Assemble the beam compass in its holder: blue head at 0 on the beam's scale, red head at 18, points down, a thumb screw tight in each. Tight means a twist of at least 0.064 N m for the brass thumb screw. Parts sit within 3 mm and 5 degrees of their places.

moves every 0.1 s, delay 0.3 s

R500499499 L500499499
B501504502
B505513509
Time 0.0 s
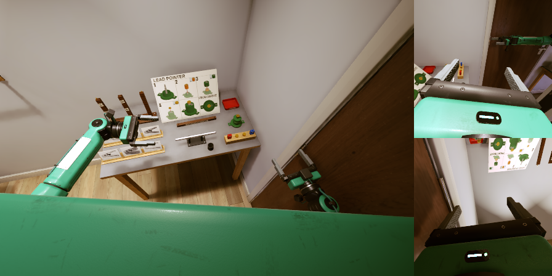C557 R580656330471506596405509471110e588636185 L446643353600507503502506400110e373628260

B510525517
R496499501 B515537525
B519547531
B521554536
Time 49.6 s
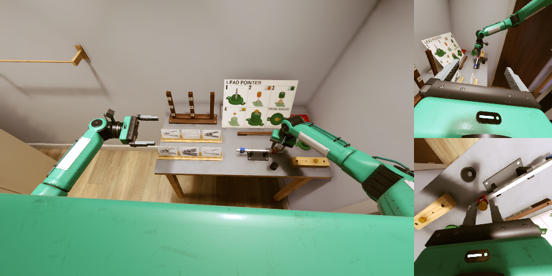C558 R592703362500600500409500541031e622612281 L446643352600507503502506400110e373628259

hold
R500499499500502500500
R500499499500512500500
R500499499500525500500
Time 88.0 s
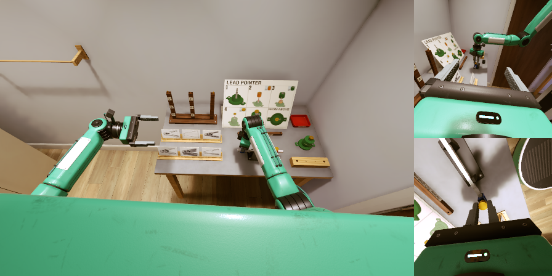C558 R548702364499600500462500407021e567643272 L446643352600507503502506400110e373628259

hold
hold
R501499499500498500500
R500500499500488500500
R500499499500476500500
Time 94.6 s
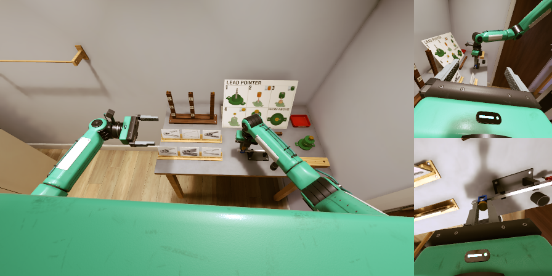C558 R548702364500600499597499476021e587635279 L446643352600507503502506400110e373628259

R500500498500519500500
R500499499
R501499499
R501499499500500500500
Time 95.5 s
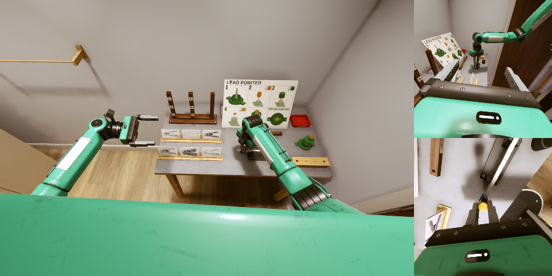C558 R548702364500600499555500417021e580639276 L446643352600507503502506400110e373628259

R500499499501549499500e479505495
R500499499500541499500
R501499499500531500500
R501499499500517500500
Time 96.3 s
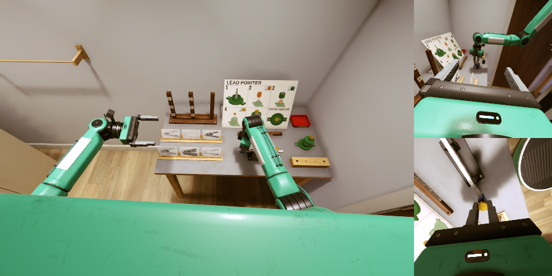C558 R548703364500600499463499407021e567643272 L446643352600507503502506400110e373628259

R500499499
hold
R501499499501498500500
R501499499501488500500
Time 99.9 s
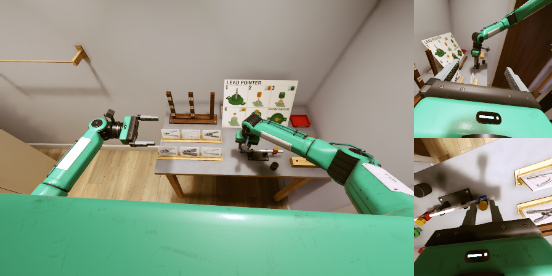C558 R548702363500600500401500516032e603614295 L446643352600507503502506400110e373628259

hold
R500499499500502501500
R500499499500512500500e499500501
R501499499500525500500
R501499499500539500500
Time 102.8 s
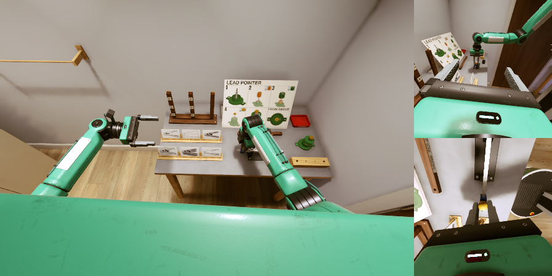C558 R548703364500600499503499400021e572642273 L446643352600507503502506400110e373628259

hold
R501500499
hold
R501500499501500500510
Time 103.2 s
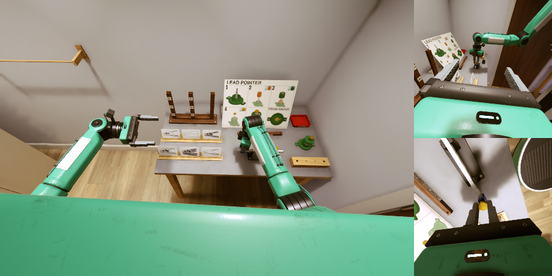C558 R548702364500600499462499407021e568642272 L446643352600507503502506400110e373628259

hold
R501500499500500500500
hold
R500499499500498500500
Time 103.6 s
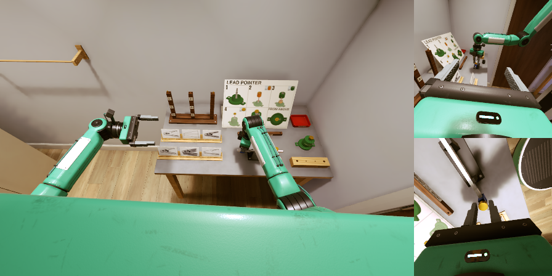C558 R548703364500600500462500407031e568643272 L446643352600507503502506400110e373628259

R500499499500487500500
R501498499500474500500
R502499499500461500500
R501499500500451501500
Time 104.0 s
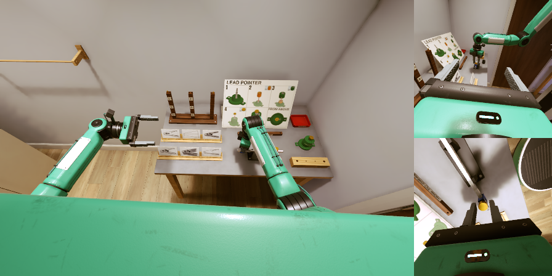C558 R548703364500600500470500405031e569642272 L446643352600507503502506400110e373628259

R501499500500447501500e524490511
R501499499500446501500
R501499499500446500500
R501499499500446500500
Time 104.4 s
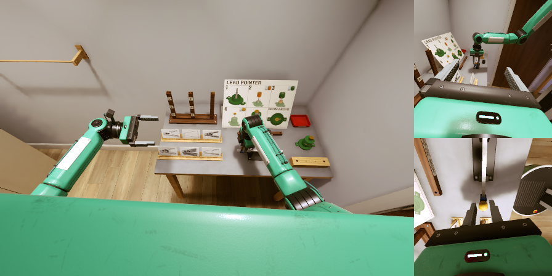C558 R548703364500600500536500407031e578640275 L446643352600507503502506400110e373628259

R500499499500446501500
R501499498500446501500
R501499499500445501500
R501499499500445500500e515485514
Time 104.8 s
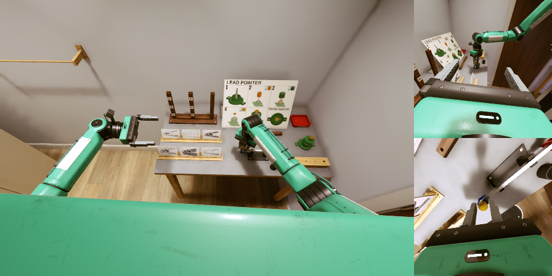C558 R548703364501600500593499463031e586635279 L446643352600507503502506400110e373628259

R501499500500446500500
R501499499500446500500
R500499499500446501500
R500498499500446500500
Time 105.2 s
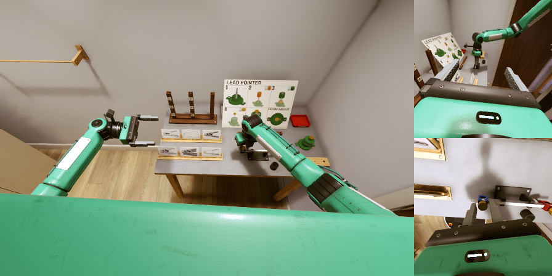C558 R548703364501600500591499542031e593630283 L446643352600507503502506400110e373628259

R501499499500446500500
R501499499500446500500
R501499500500446501500
R500499499500445501500
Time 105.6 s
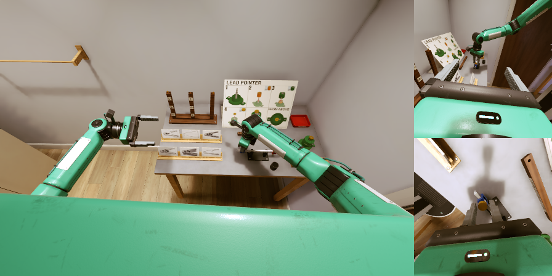C558 R548703363501600500532500595031e598625288 L446643352600507503502506400110e373628259

R500499499500445500500
R501499499500446500500
R501499499500446500500
R501498499500447500500
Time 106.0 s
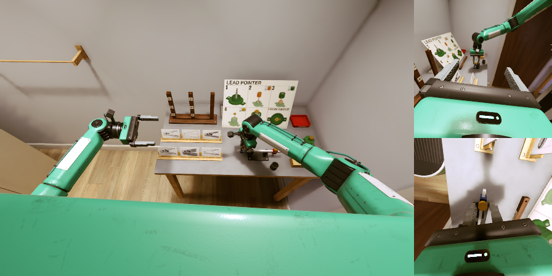C558 R548703364500600500452500588031e601620291 L446643352600507503502506400110e373628259

R500499499500456501500
R500499499500467501500
R500499499500482500500e501494506
hold
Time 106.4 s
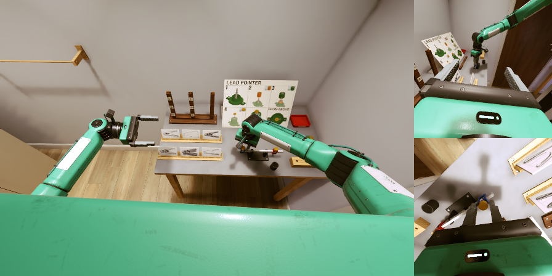C558 R548703364500600500407500538031e602616294 L446643352600507503502506400110e373628259

hold
hold
R501499498500500500469
hold
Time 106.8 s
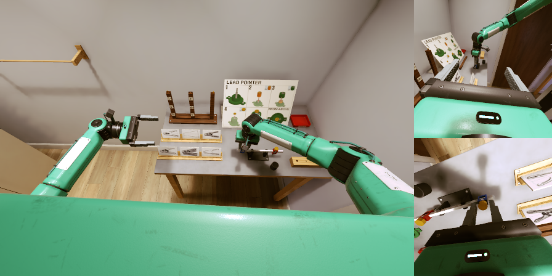C558 R548702364500600500401500516031e603613296 L446643352600507503502506400110e373628259

hold
hold
R501500499500502500500
R501500499500513500500
R501500499500525500500
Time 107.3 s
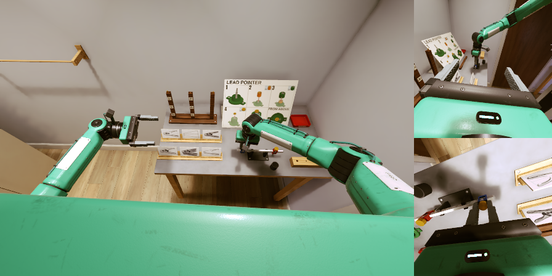C558 R548702363500600500401500516020e603613296 L446643352600507503502506400110e373628259

R500500499500539500500
R500500499501549500500
R500500499501553500500
R500500499500554500500
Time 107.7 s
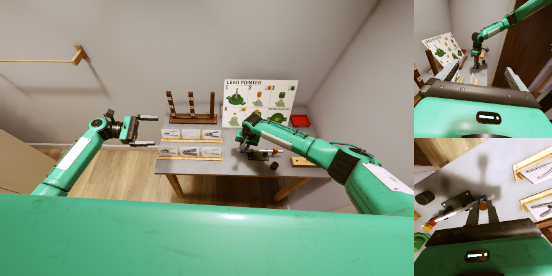C558 R548702363500600500409500541020e603616295 L446643352600507503502506400110e373628259

R500500499500555500500
R500500499500555500500
R500500499500554500500
R500500499500554500500
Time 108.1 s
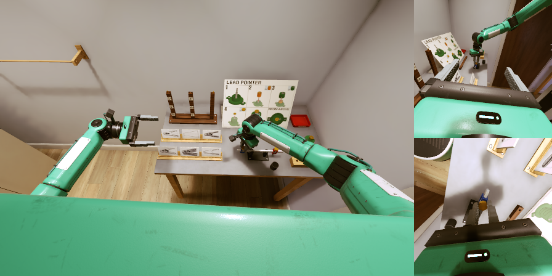C558 R548702364500600500456500590020e601619292 L446643352600507503502506400110e373628259

R501500499500554500500e490509493
R501500499500554500500
R501500499500555500500
R500500499500555500500
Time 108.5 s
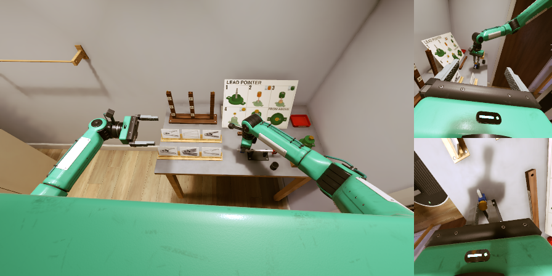C558 R548702364500600500536500593020e597625287 L446643352600507503502506400110e373628259

R500500499500554500500
R500500499500554500500
R500500499500554500500
R500500499500554500500
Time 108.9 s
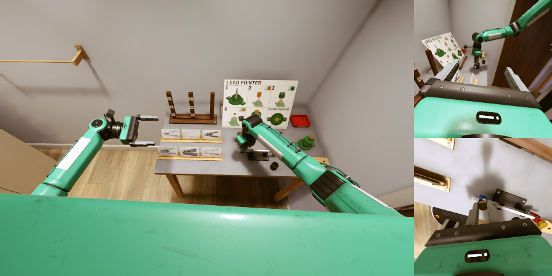C558 R548703364500600500596500528020e591632282 L446643352600507503502506400110e373628259

R500500499500555500500e483510493
R500500499500555500500
R500500499500554500500
R501500499500554500500
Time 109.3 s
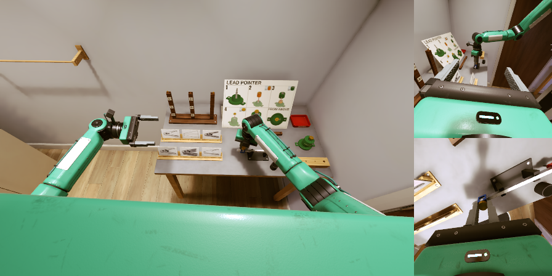C558 R548703364500600499586500450020e584637278 L446643352600507503502506400110e373628259

R501500499500554499500
R500500499500552499500e478506494
R500500499501544500500
R500500499501533500500
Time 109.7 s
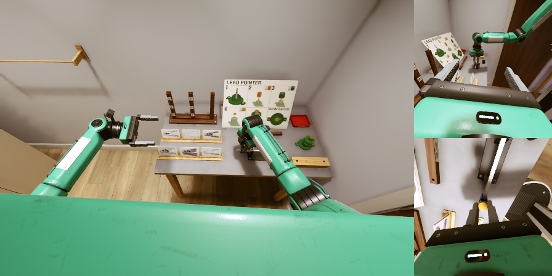C558 R548703364499600499522499402020e575641274 L446643352600507503502506400110e373628259

R501500499500518500500
hold
R501500499500501500500
hold
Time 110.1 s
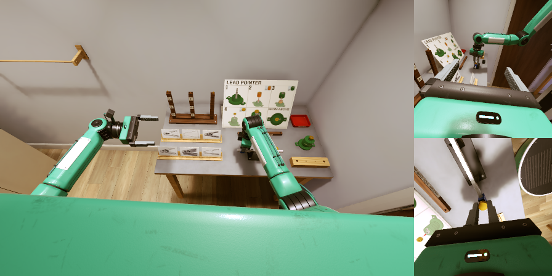C558 R548703364500600500464500407020e569642272 L446643352600507503502506400110e373628259

hold
R501500499500500500511
hold
hold
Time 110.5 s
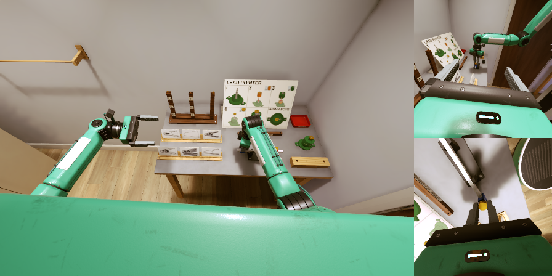C558 R548703364500600500462500407020e568642272 L446643352600507503502506400110e373628259

hold
R500498499500498500500
R501498499500487500500
R501499499500474501500
R501499499500461501500
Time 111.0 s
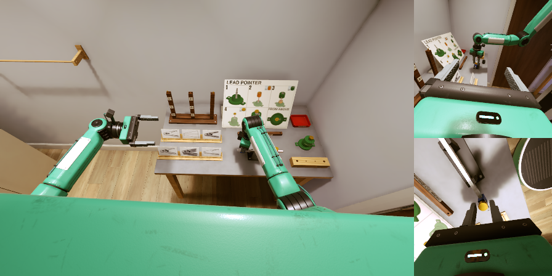C558 R548703364500600500462500407031e568642272 L446643352600507503502506400110e373628259

R501499499500451500500e523491510
R501499500500447500500
R501500499500446501500
R501499499500446501500
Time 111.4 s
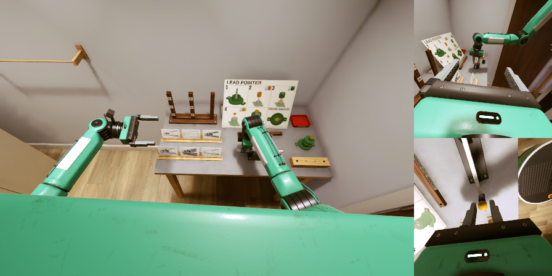C558 R548703364500600500507500400031e576640274 L446643352600507503502506400110e373628259

R501499499500446501500
R501499499500446501500
R501499499500445500500e518487513
R501499500500445500500
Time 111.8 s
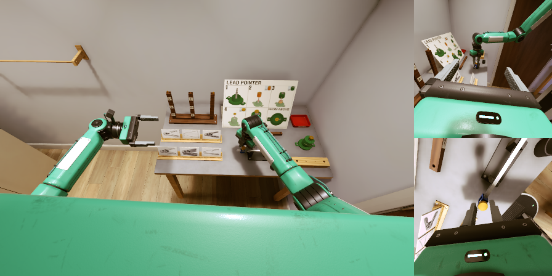C558 R548703364500600500577500436031e584636278 L446643352600507503502506400110e373628259

R501499499500446501500
R501499498500446501500
R501498499500446500500
R500499499500446500500
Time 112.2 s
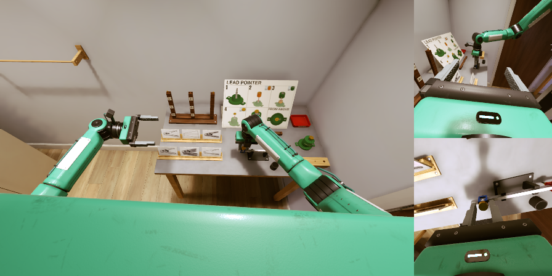C558 R548703364501600500599499513031e592631282 L446643352600507503502506400110e373628259

R500499499500446500500
R501499499500446500500
R501499499500446500500
R501499500500445501500
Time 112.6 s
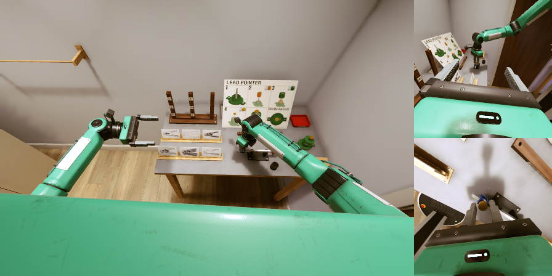C558 R548703363501600500559499581031e597626287 L446643352600507503502506400110e373628259

R500499499500445501500
R500499499500446500500
R501499499500446500500e504486513
R501499499500446500500
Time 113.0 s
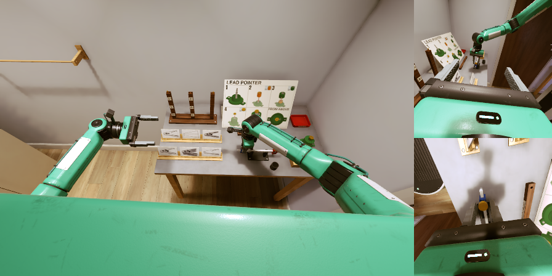C558 R548703364500600500481500598031e600621290 L446643352600507503502506400110e373628259

R501498500500447500500
R500499499500456501500
R500499499500467501500
R501499499500482500500
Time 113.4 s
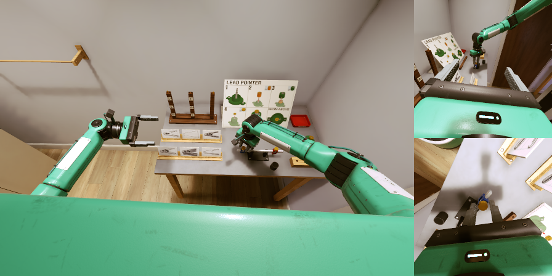C558 R548703363500600500416500554031e602615295 L446643352600507503502506400110e373628259

R501499498500494500500
hold
hold
R500499499500500500469
